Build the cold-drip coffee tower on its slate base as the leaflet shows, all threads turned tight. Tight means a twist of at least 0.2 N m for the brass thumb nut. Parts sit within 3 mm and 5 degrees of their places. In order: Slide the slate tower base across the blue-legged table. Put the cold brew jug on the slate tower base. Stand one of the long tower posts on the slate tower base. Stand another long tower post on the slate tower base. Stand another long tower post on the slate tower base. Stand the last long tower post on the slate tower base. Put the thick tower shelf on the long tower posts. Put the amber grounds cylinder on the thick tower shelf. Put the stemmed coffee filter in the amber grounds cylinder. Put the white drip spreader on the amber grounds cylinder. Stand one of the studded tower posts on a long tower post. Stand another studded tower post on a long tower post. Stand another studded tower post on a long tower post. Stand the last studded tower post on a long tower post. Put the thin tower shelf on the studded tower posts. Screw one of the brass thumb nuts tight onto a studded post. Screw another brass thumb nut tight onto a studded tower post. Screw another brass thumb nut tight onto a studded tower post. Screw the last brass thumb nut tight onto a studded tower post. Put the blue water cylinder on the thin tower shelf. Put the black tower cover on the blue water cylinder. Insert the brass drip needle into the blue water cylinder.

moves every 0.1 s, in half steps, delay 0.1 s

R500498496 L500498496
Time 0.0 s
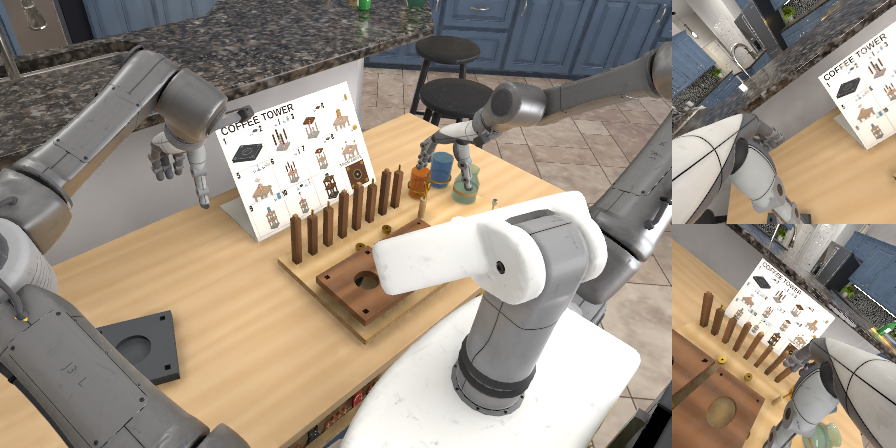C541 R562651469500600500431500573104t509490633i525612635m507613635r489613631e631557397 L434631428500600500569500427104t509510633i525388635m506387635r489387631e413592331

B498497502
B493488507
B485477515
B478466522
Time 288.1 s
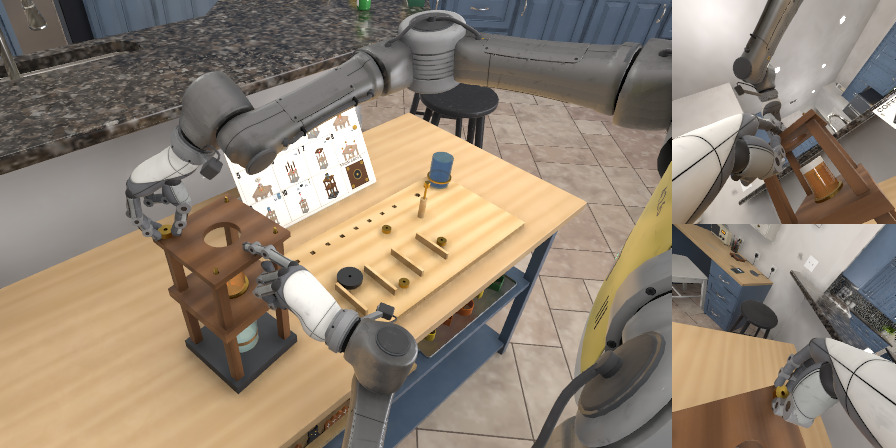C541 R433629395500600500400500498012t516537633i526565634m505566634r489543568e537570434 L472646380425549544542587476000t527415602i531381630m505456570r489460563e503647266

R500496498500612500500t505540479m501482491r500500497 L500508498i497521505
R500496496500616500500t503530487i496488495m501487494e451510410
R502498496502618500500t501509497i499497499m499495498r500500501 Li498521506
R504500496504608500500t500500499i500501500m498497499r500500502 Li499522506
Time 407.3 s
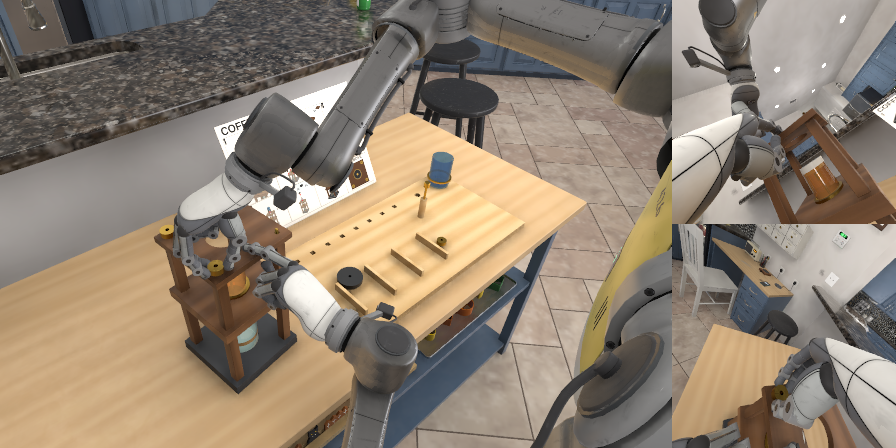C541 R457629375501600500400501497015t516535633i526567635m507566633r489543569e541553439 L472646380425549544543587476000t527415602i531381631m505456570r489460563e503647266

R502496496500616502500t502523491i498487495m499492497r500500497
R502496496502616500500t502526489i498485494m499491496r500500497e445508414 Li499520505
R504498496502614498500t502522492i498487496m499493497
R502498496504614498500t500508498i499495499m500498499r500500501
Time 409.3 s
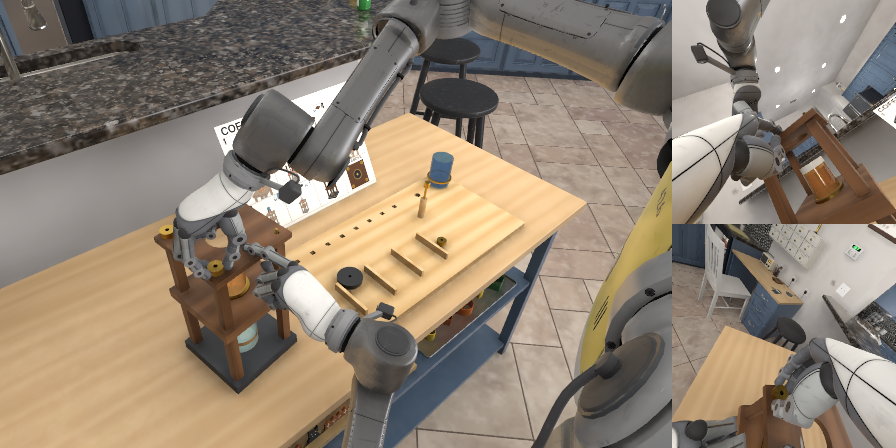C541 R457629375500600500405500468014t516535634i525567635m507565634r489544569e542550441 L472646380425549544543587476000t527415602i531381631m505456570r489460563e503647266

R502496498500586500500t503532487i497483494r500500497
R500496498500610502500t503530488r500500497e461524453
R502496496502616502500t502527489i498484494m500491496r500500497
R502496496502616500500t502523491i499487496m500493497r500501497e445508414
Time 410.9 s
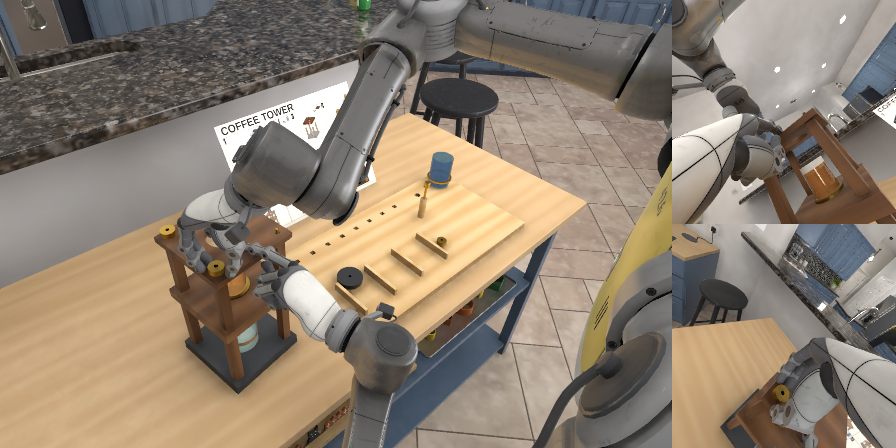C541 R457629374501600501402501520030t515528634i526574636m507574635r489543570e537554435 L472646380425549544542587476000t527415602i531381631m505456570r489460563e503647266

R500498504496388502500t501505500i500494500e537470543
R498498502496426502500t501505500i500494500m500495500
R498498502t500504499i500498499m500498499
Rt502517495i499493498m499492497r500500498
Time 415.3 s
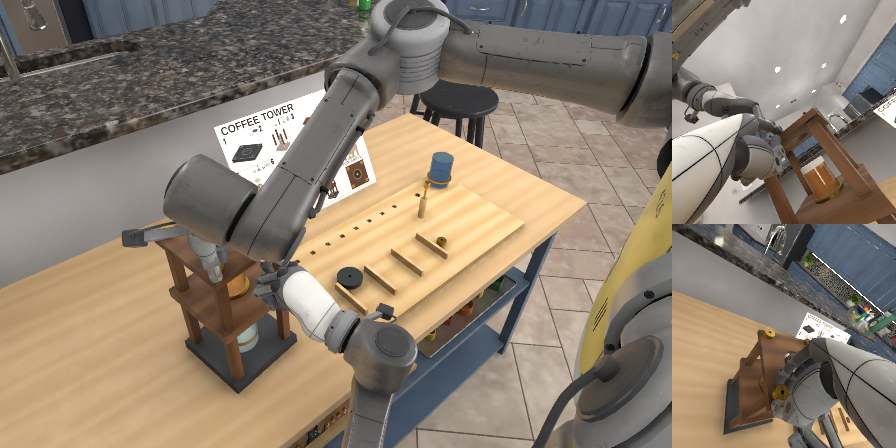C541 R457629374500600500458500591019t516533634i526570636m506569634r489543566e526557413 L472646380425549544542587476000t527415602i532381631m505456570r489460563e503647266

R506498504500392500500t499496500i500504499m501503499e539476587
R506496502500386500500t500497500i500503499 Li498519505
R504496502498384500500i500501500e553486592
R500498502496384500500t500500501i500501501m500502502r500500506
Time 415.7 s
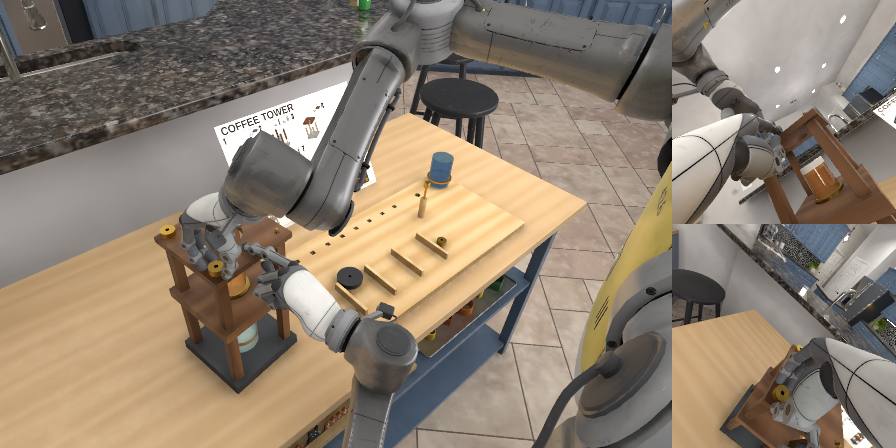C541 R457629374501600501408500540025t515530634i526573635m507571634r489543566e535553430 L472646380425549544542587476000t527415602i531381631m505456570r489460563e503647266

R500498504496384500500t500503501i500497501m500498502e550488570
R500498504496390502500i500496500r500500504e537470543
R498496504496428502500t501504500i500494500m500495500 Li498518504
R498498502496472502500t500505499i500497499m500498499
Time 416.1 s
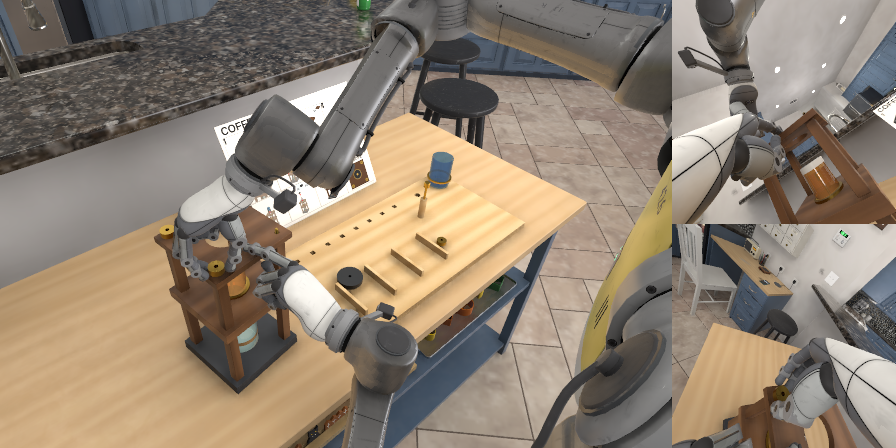C541 R457629374500600501405501469020t516532635i526569636m507569636r489543571e542548439 L472646380425549544542587476000t527415602i531381631m505456570r489460563e503647266

Rt502516495i499493498m500494497r500501498
R502500500498506500500t502524492i498491497m500491496r500500497 L500506500i498519504
R502498500500542500500t503526490i498489496m499490496r500500497
R500496498500586500500t503530488i498486495m499488495r500500497
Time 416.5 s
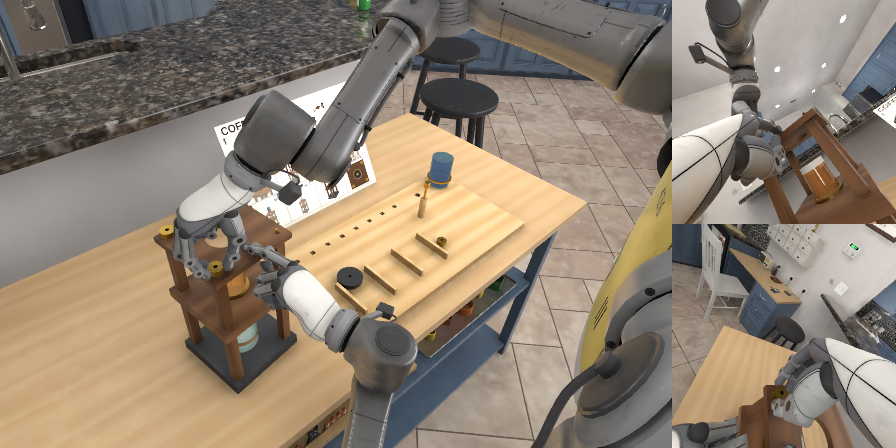C541 R457629375501600500402501478015t516536634i525568635m507566634r489543569e542550440 L472646380425549544543587476000t527415602i531382631m505456570r489460563e503647266

R500496498500610500500t503528488m499489495r500500497e461526453 Li499519505
R502496496502616500500t503528488i498485495m500489495r500500497
R502496496502616500500t502526490i498486496m500490496r500500497e447508416
R502498496504616500500t501520493i498489497m500492497
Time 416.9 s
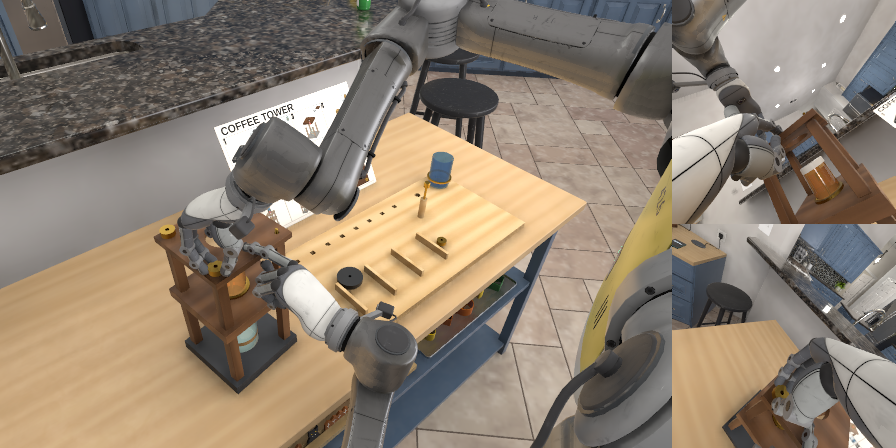C541 R457629374501600498417501555014t516536634i526567635m506566634r489544565e533554428 L472646380425549544543587476000t527415602i531382631m505456570r489460563e503647266

R502498498504618500500t500508498i499496499m500497499r500500501e449518398
R502498496504612500500t500500499i499500500m499500500 Li498519505
R502500498504574498500t500500499i500501500 Li498518505
R502500500502526498500t500500499m500500499
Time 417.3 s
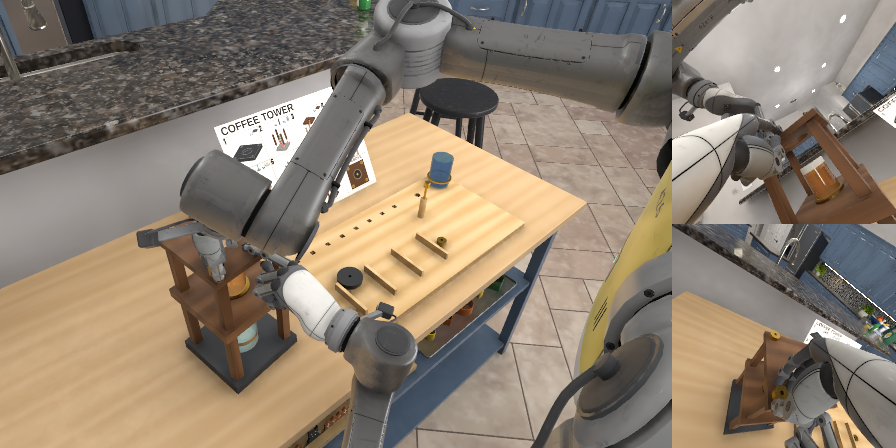C541 R457629374500600499474501597018t516534634i526569636m505568635r489544566e525559411 L472646380425549544543587476000t527415602i531382631m505456570r489460563e503647266

R504500502502464500500i500501499m500500499 L502508502
R506498502500416500500t500498500i500503499m500502499e526478565
R506498502500392500500t499494500i499505499m501505500r500500502
R504496502500386500500t499494501i499505500m501507501r500500504e547478592
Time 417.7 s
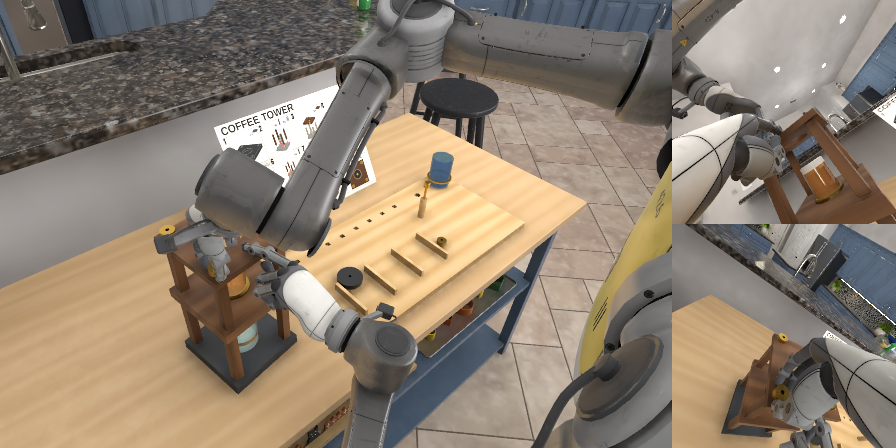C541 R457629374501600500433500574023t516532633i526572635m506571634r489544566e530555422 L472646380425549544543587476000t527415602i531382631m505456570r489460563e503647266

R502496502498384500500i500502501m501505501r500500504
R500496504496384500500t500500501i500501501m501501501r500500504e553488582
R500498504496384500500t501505500i500497500m500495500r500500502
R500496504496390502500t501506500i500495500m500496500e537476545
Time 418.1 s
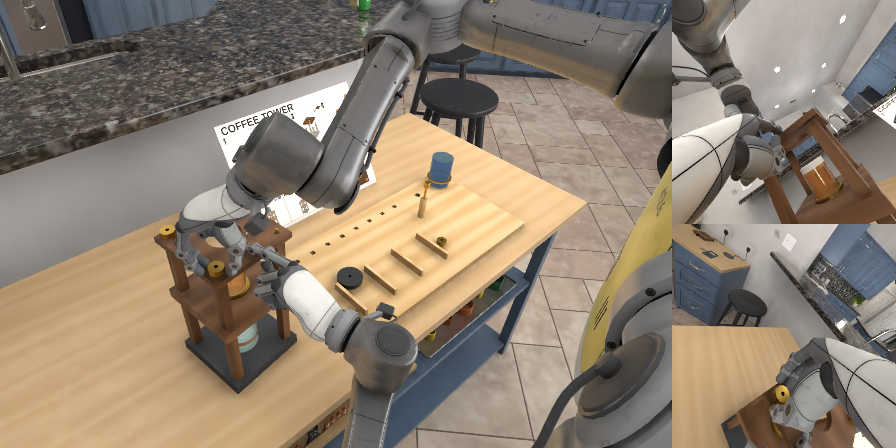C541 R457629374501600501400502499028t515530634i526574635m507573635r489544571e540552437 L472646380425549544543587476000t527415602i531381631m505456570r489460563e503647266

R500498504496428502500t501505500i500495500m500495500
R498498502496472502500t501503500i500496500m500496500 Li498518504
R500502498t500499500i500496500m500496500
Rt501509498i499496499m500498499r500500499
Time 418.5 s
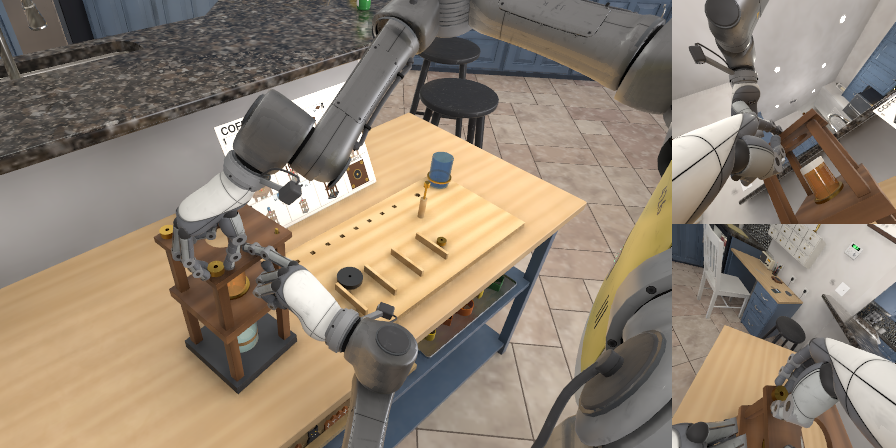C541 R457629374500600500405500467019t515532635i526567635m507567635r489544571e542549440 L472646380425549544543587476000t527415602i531381631m505456570r489460563e503647266

R502500500t502521493i498492497m500493497r500500497
Rt502522492i498492497m500493496 Li499518505
Rt502521493i499491497m499493497r500500497
Rt502524491i499488496m499491496r500500497
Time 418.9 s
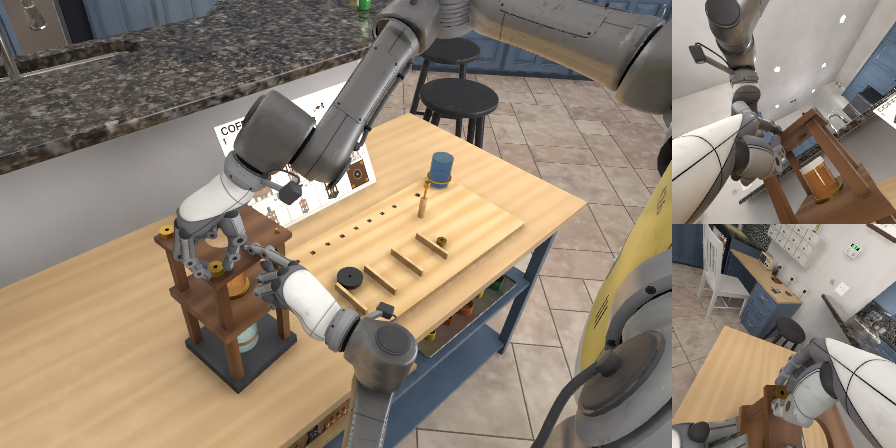C541 R457629374500600500405500468015t516535634i525567635m507567634r489544568e542549440 L472646380425549544543587476000t527415602i531381631m505456570r489460563e503647266

R500498498500504500500t503531487i498485494m499488494r500500497
R500498500500540500500t503530488m500488495r500500497
R500496500500586500500t503530488i497485495m500488495r500501497e479528477
R502494500502610500500t502529488i497486495r500501497
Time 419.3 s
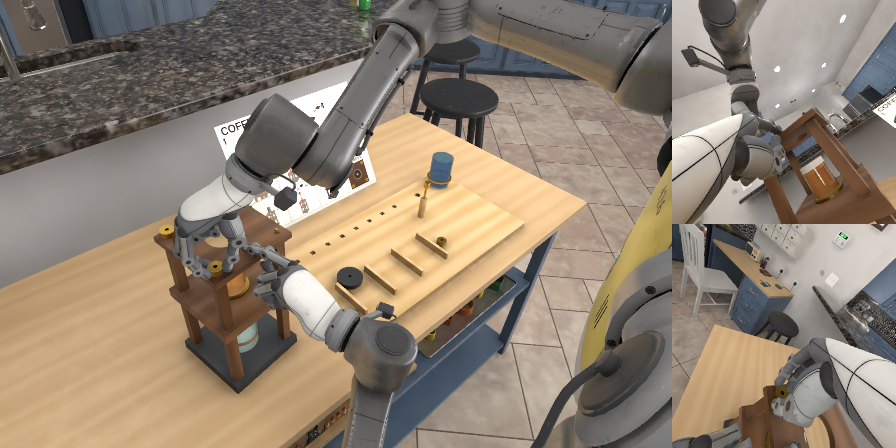C541 R457629375501600499400501497014t516536634i526567635m507566634r489544564e541552439 L472646380425549544543587476000t527415602i531381631m505456570r489460563e503647266

R502496498502616502500t502527490i498487496m500490496r500501497e450514430
R502496496502616502500t501523491i498488496m500491496
R504496498504616500500t501518494i498491497m500493497r500501499e447510406
R504498498504616498500t500507498i499497499m499497499
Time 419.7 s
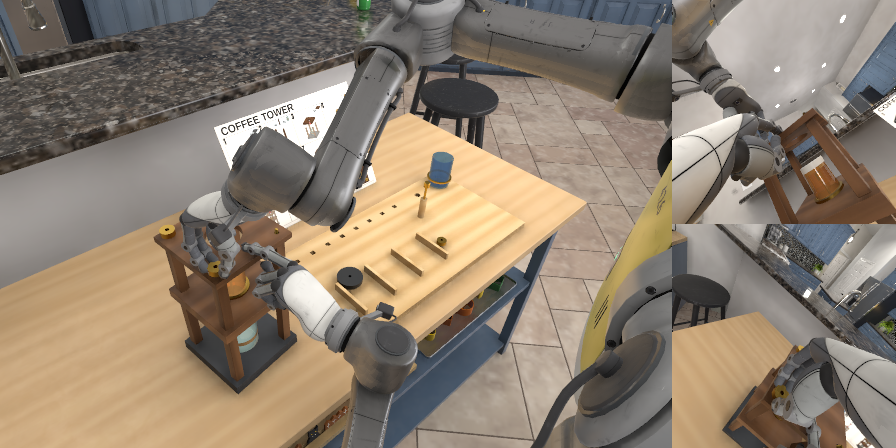C541 R457629374500600499438501579015t516536634i526567635m507567634r489545561e531556424 L472646380425549544543587476000t527415602i531381631m505456570r489460563e503647266

R502498498504612498500t500499500i499500500m499500500r500500501
R502498498502574498500i500501500r500499501 Li498519505
R502498500502526500500m500500499r500499501
R502498502502464500500t500499500m501500500e507486520 L502508502
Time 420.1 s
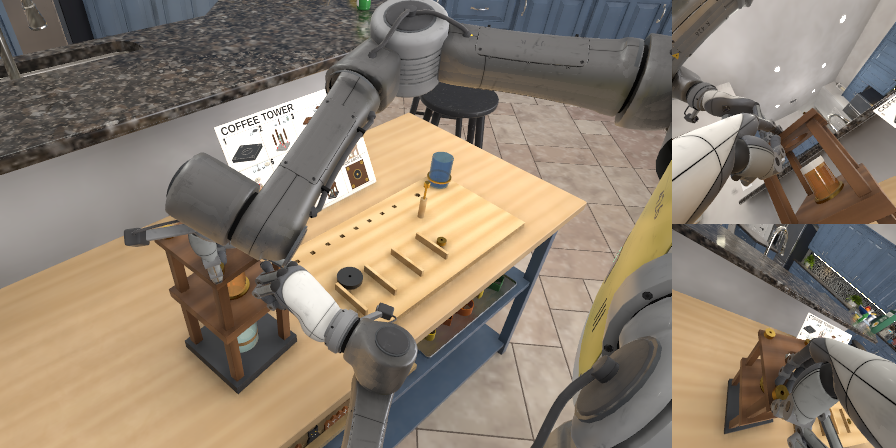C541 R457629374500600499473501596019t516534634i526570635m506569635r489545562e525560411 L472646380425549544543587476000t527415602i532381631m505456570r489460563e503647266

R504498502502414500500t500498500i500502500m501502500
R506498504500390500500t499493500i500505500m500505500r500500502e541472589
R506498504500386500500t499494500m500506500r500499505 Li498519504
R502496504498386500500t499496500i500502500r500499506e551486588
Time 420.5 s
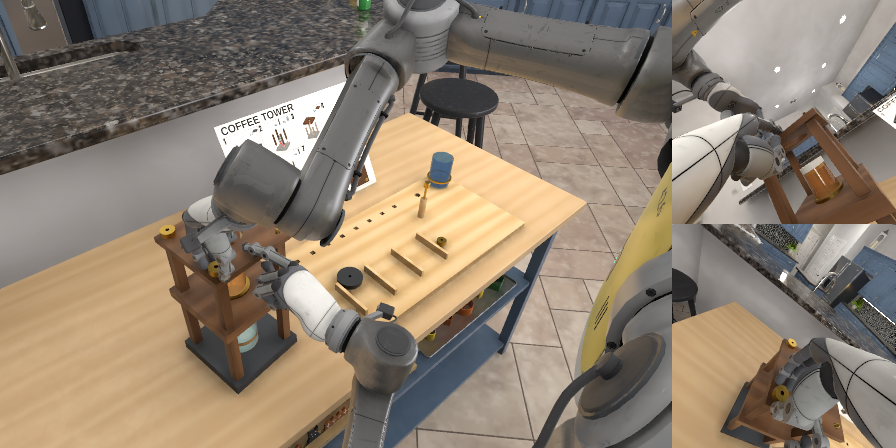C541 R457629374501600501413500550030t515528634i526574635m507574635r489544566e532554426 L472646380425549544543587476000t527415602i531381631m505456570r489460563e503648266

R500496502498384500500t500503500i500499500m500500501r500499507
R502498504496384500500t501506500i500496500m500496500e552486572
R502498504496390500500i500496500m500495500
R500498504496428502500t501504500i500495500m500495500 Li498519505
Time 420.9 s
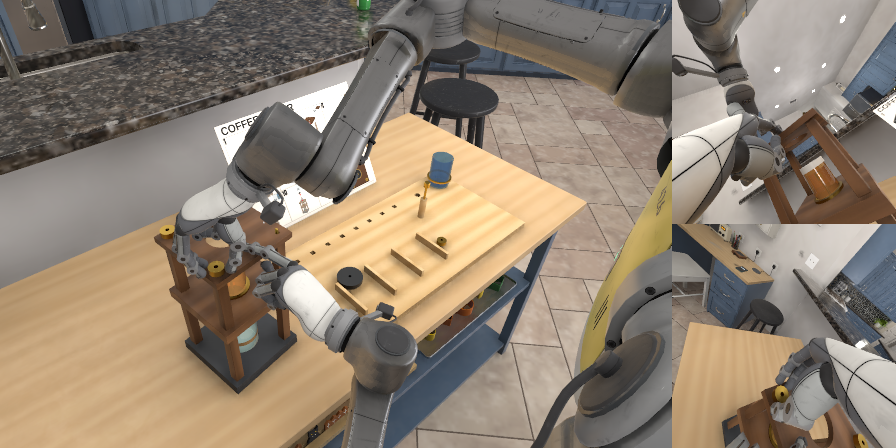C541 R457629375501600501404501473022t516532634i526570635m507571635r489543571e541550439 L472646380425549544543587476000t527415602i531381631m505456570r489460563e503647266

R498500502496470504500t500503500i500495500m500495500
Rt500503499i500499499m500499499
R500500500498506500500t502518494i499493498m500494497r500501498
R502498500500542498500t504532487i498487495m499488494r500500497e490512490
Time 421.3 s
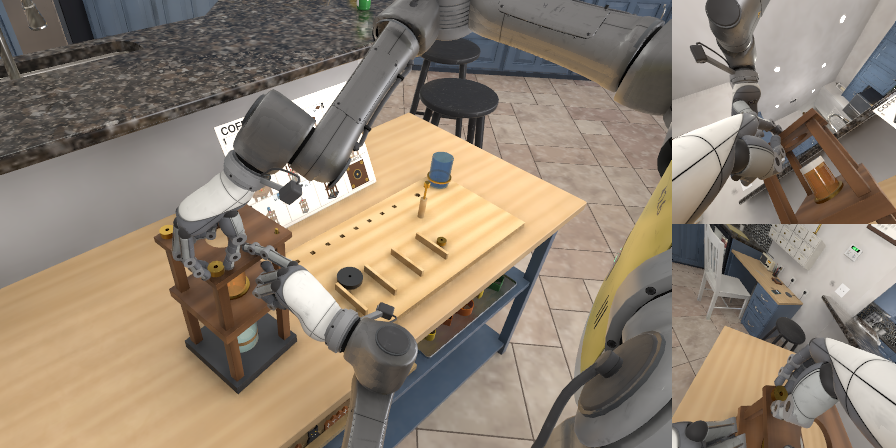C541 R457629375500600500404500472015t516535634i526568635m507566634r489544570e543550441 L472646380425549544543587476000t527415602i531381631m505456570r489460563e503647266

R502496498500586500500t504537483i497483494m499485493r500500497
R500494496500610502500t504534484i497482493m499487494r500500497e463520455
R500496496502616502500t504534484i497481493m500487494r500500497
R502496496502616500500t503531487i497482494m500488495r500500497e445508414 Li499520505
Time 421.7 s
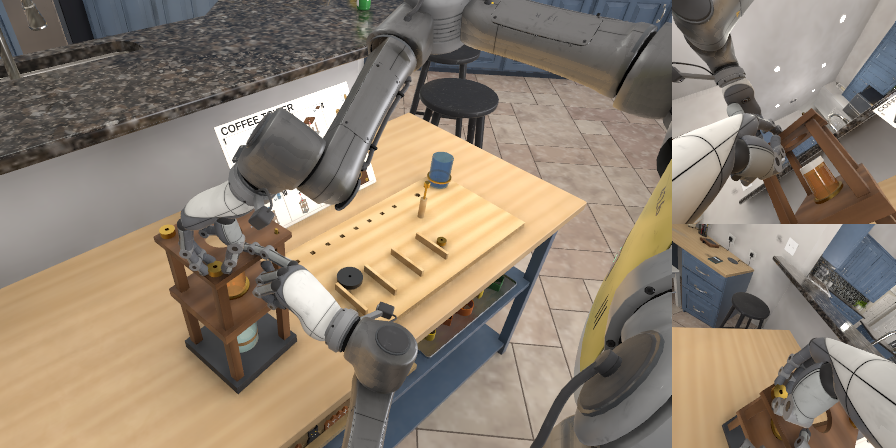C541 R457629375500600499407501537013t516537633i527567635m506565633r489544567e536554433 L472646380425549544543587476000t527415602i530381631m505456570r489460563e503647266

R504496494502616500500t502524491i497487496m500491497
R502498496502616500500t501510497i498495499m499496499r500500501e449520400 Li500520506
R502498496504610498500t500500499i500501500m499500500
R500498496504574498500
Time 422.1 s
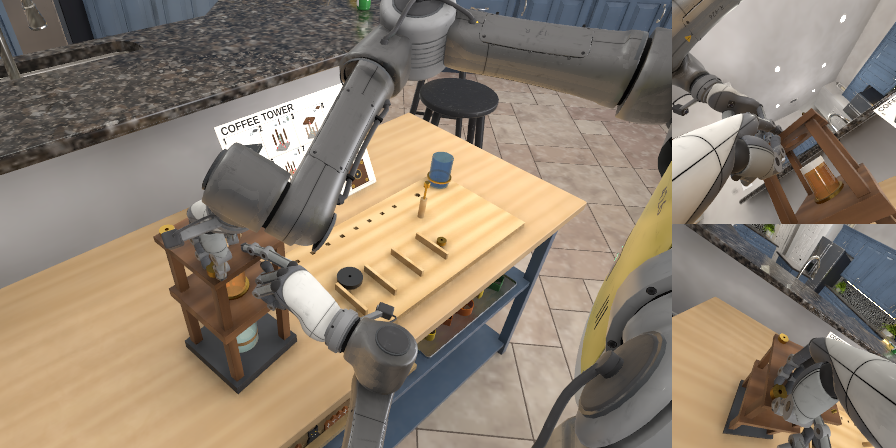C541 R457629374499600499464501593015t516535634i527569636m506565634r489543566e526558414 L472646380425549544543587476000t527415602i532381631m505456570r489460563e503646266

R498500498502526498500t500500499i500501499m500502499 Li499519505
R500500502502466500500t500499500 Li498518505
R504498504500416500500t500498501i499503500m500502500e526478565 Li498520505
R506496504500392500500t499494501i499505501m500505501r500500502
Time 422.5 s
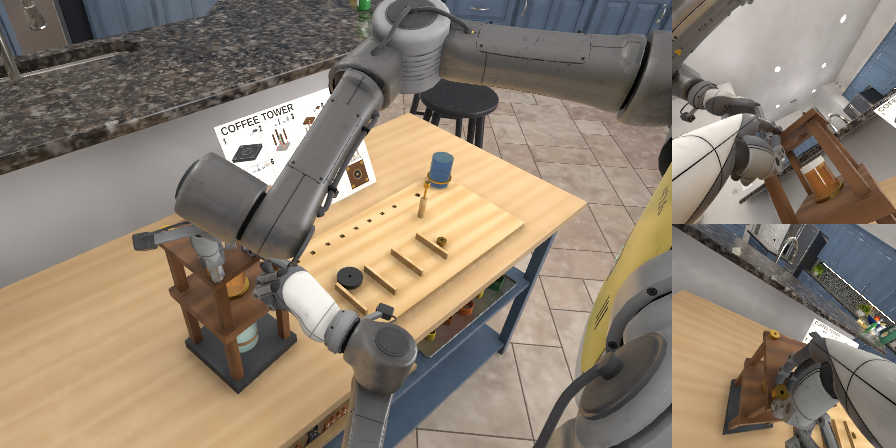C541 R457629374500600500449500586020t516533633i527570635m506569634r489543567e528557417 L472646380425549544543587476000t527415602i532381631m505456570r489460563e503647266

R506496504500386500500t499493501i499504501m501506501r500500503e549476594 Li498518505
R502496502498384500500t499495500i499501500r500500503
R500496502498384500500t500502500i500498500m501500501r500500503e553490582 Li498518504
R500498504496386500500t501506500i500494500m500495501e548484566
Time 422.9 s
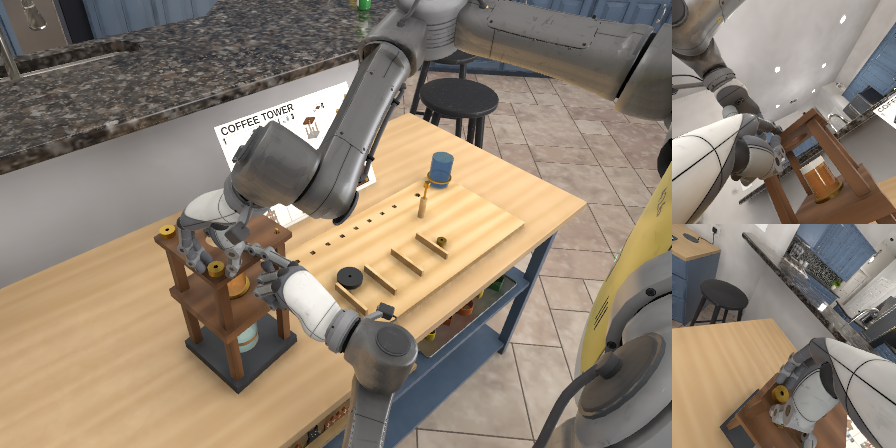C541 R457629374501600502402501520029t515528634i526573635m507574635r489543570e537553435 L472646380425549544543587476000t527415602i531381631m505456570r489460563e503647266

R500498504496390500500t501508500m500491500
R498498504496428502500t501504500i500494500m500495500 Li498519504
R498498502496472502500t501504500i500494500m500494500
Rt501515495i499493497m499494497r500500499
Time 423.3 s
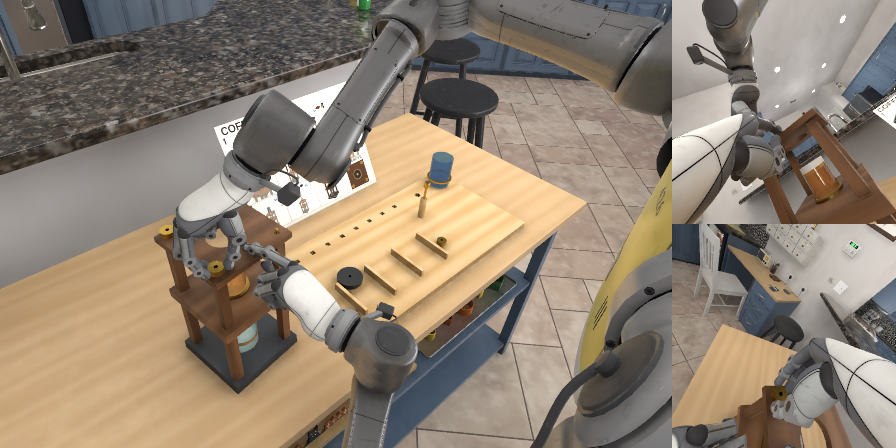C541 R456629375500600501406501467018t516532635i526567636m507567636r489543571e542550440 L472646380425549544543587476000t527415602i531381631m505456570r489460563e503647266

R502500500498506500500t503529488i497487495m499488494r500500497 Li499519505
R502498500498542500500t504532486i497487494m499488493e492518494
R502496500500584500500t504533486i497484494m500487494r500500497
R500496498500610502500t504536483i497481492m500485492r500500497e463522455
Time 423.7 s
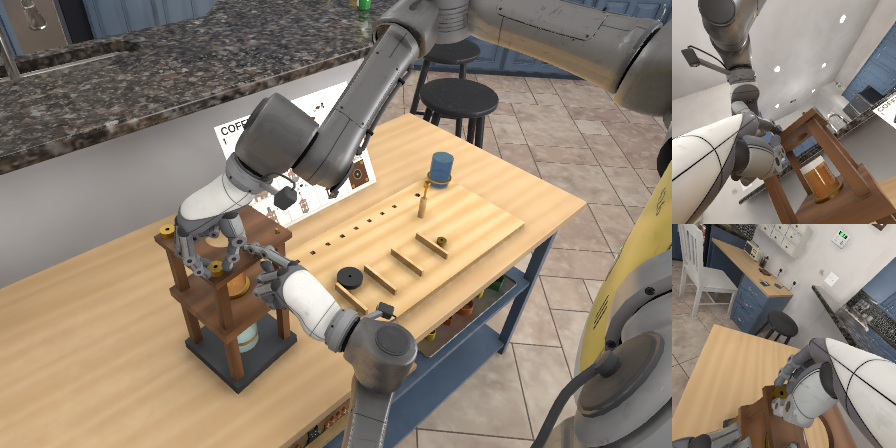C541 R457629375501600499400501506013t516536633i526566635m507566635r489543568e541553439 L472646380425549544543587476000t527415602i531381631m505456570r489460563e503647266

R502496496502616502500t505539479i496479491m499481490r500500497
R502496496502616500500t505541478r500500497e445510414 L500508498
R504498496502618500500t504533485i495484494m499483492
R504498498504618498500t501512496i498495498m501492497r500500501e447518396
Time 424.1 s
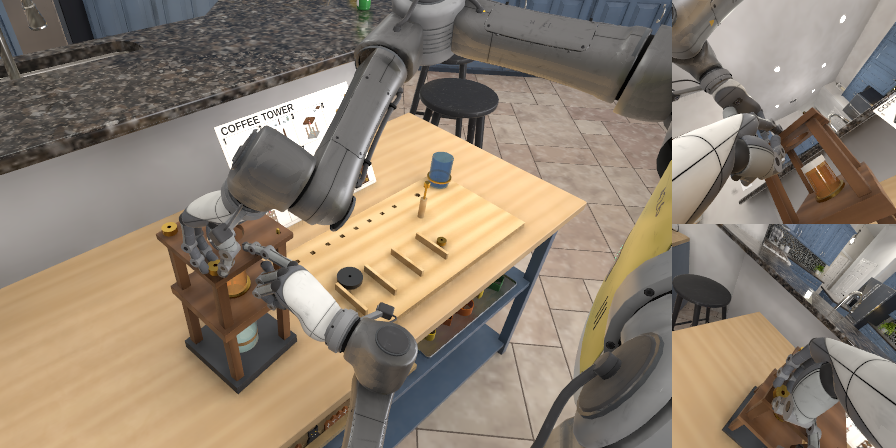C541 R457629374499600498430501571010t517539633i526561634m506570635r489544564e531556424 L472646380425549544542587476000t527415602i534381631m505456570r489460563e503647266

R506500500504612498500t499497501i501504501m501497499 Li495520506
R504500502502574498500i502506502m500497499
R502502502502526498500t500497500i502506501 Li495520505
R502500504502466500500i501503500m500499499
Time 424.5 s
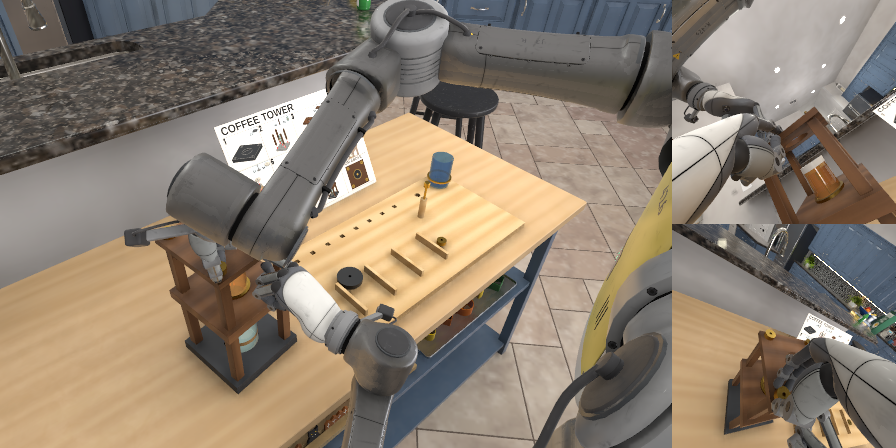C541 R456629374500600499476501597017t516534634i528565635m507570635r489544566e525560411 L472646380425549545542587476000t527415602i531381631m505456570r489460563e503646266

R506498502500416500500t500498500i500504500m500501499e526478565 Li497520505
R508496504500390500500t499494500i500506500m500505499r500500502
R506496504500384500500t499493500i499506500m500506500r500500503e549476594
R502496502498384500500t499496501i498504501m500503501r500500504 Li499520505
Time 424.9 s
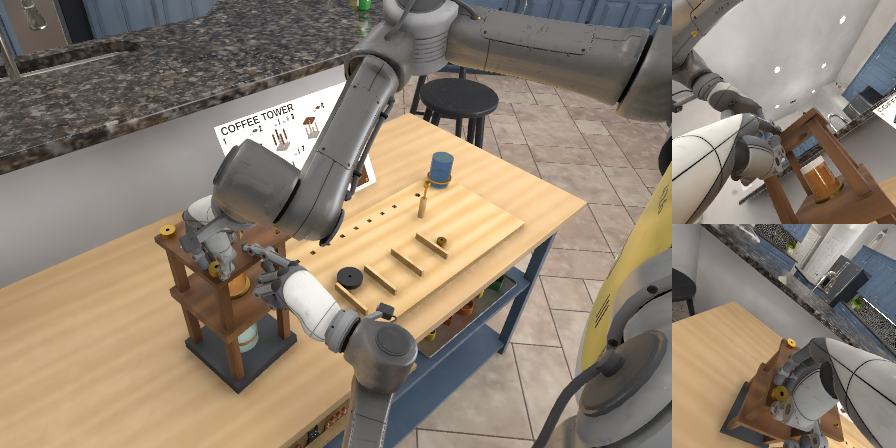C541 R457629374501600501419500559028t515529634i527572635m507574634r489543568e532555426 L472646380425549544542587476000t527415602i529381631m505456570r489460563e503647266

R500496500498382500500t500501501i498500501m500500501r500500504e553490582
R500496502496382502500t501506500i499495500m500495500r500500502e548484566 L500508500i500520505
R500498502496388502500t501506500m500492500
R500498502496426502500t501505500i500495500m500490500
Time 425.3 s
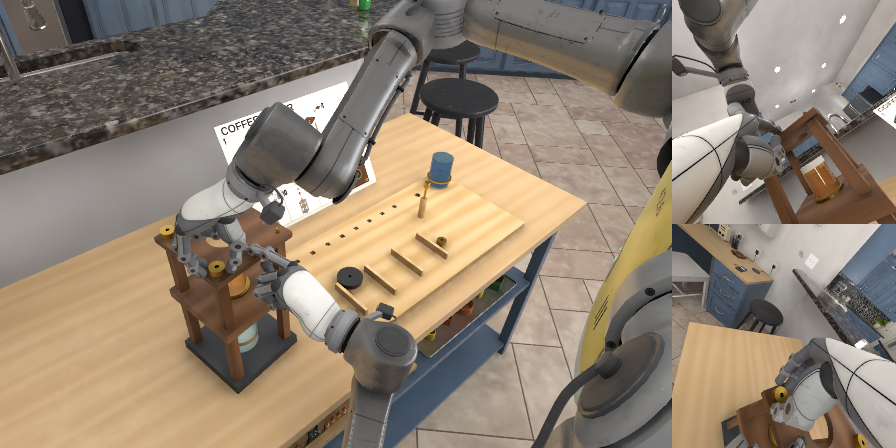C541 R457629374501600501404501473021t515531634i526569635m507569635r489543571e541551439 L472646380425549544543587476000t527415602i530381631m505456570r489460563e503647266

Rt500499500i500496500m500495500
R500500500i500496500m500496500 Li500520505
R502500500t501509497i499498499m499497498
Rt503528491i498490496m499489495r500500497
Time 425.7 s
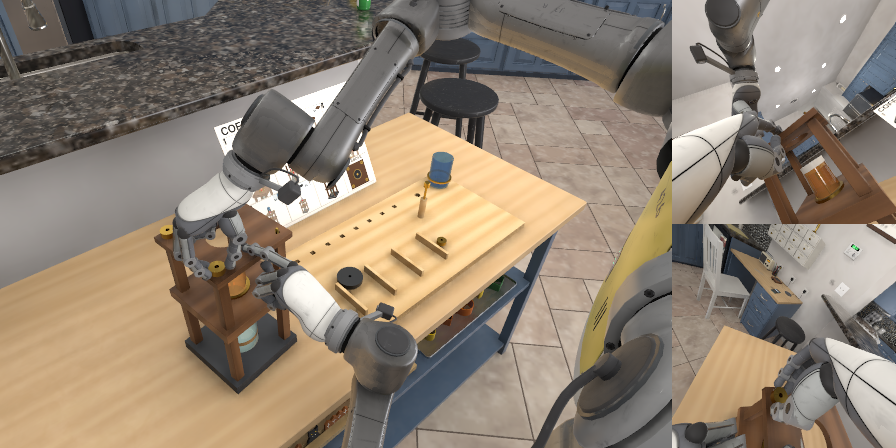C541 R456629374500600500405500468018t515530634i526565635m507564635r489543571e542550440 L472646380425549544543587476000t527415602i531381631m505456570r489460563e503647266

Rt505542482i497483493m499483491
Rt504535485i498485494m499485492r500500497
Rt504538482i497482492m498483491r500500497
R502498498500504500500t506543478i496479491m498480489r500500497
